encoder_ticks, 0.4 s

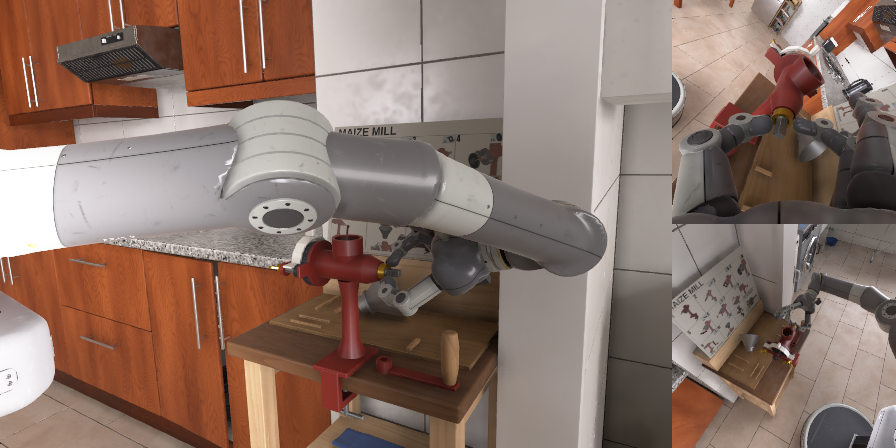R joints 56 80 52 48 -38 131 -114, 631 -182 169, -8 95 -30, 75 26 61, 24, tips 0 -26 158, 30 93 177, 0 22 160, -30 95 176. Torso joints 795. Base. Camera 10 -628 389, 73 66 -18, 66 -75 -4
2682,2960,2637,2592,1621,3537,751,24,0,-26,158,30,93,177,0,22,160,-30,95,176,795,0,0,2048

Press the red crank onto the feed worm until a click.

2682,2960,2637,2593,1621,3537,752,38,0,-32,158,30,119,162,0,30,160,-30,116,163,795,0,0,2048
